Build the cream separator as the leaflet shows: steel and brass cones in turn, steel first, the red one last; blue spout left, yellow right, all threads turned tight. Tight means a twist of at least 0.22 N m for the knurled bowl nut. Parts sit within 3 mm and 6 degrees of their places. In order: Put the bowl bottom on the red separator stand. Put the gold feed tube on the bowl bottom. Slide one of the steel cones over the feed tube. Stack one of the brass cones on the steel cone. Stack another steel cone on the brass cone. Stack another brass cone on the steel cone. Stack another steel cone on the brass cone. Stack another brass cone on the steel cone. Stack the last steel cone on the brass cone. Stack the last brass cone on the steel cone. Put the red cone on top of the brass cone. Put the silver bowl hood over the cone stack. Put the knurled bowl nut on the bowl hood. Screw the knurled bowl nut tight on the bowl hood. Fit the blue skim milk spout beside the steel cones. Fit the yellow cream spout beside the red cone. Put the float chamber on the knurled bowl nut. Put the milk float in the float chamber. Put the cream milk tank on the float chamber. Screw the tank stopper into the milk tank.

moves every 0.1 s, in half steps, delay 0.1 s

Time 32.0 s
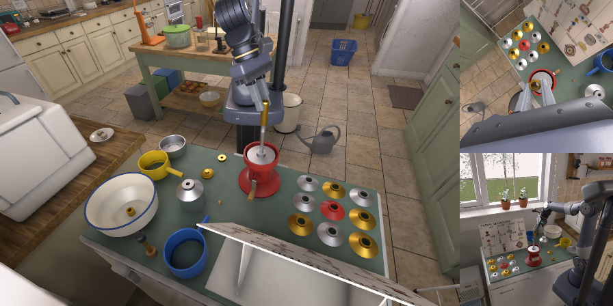C544 R517580372533590471434500425020e509501467

R499516504
R498520502
R498522502
R498534502
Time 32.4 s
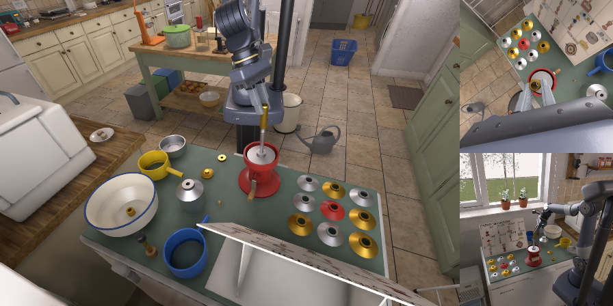C544 R517584372533590472434500425020e509501467

R498550502
R500562500
R500570502
R498564502
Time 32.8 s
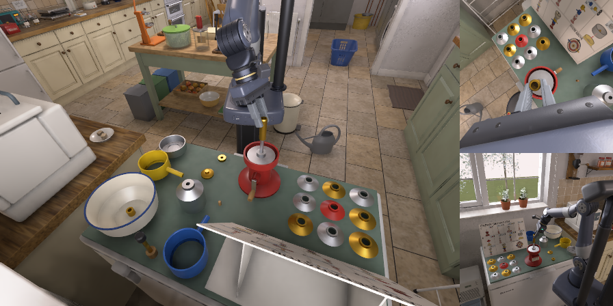C544 R517594372533590471434500425020e508502462

R498556502
R498540502
R498526502
R498510502
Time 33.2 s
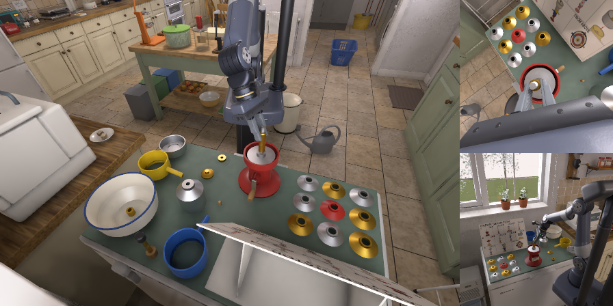C544 R517607372533590471434500425020e507503455

hold
hold
R500498502500500500517
hold
hold
